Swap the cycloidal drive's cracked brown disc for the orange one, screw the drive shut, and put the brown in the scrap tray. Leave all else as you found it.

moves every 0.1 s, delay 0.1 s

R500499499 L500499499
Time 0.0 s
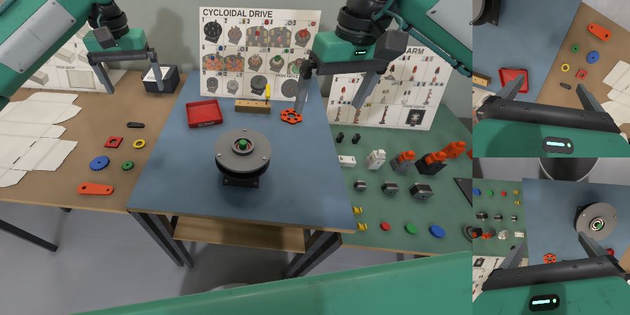C550 R545567333500600500401500486110e626552318 L438577366500600499401500487110e377560307

B499496500
B498484500
B496469500
L505498499 B494457500
B492449500
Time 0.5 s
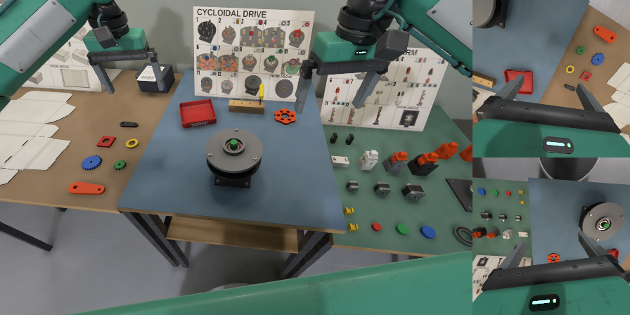C550 R546567333501600499401501486110e628552317 L439577366501600499401500487110e379560307

B492445500
B493446500
B493452500
B495462500
B497476500
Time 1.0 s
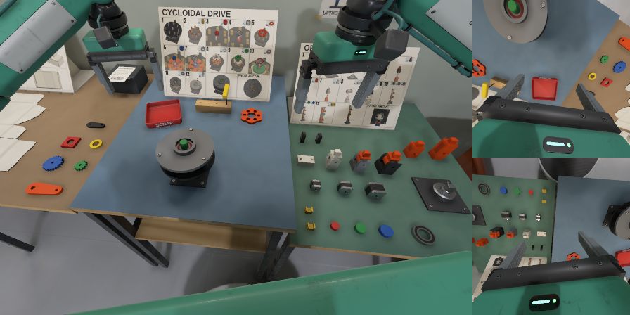C550 R545567334500600499401500486110e623552318 L438577366500600499401500487110e374560306

B499491500
hold
hold
hold
hold
